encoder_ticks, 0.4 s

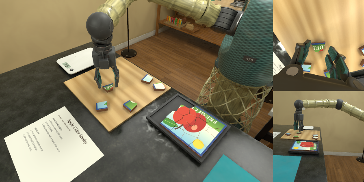R joints 122 51 57 83 -69 -85 -19, 829 -428 57, 1 1 -100, -70 72 0, 57. Torso joints 593. Camera 1183 5 505, -58 -45 -68, -62 78 0
3440,2623,2692,2990,1262,1079,1834,57,593

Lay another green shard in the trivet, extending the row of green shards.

3434,2626,2691,2987,1253,1085,1817,57,593
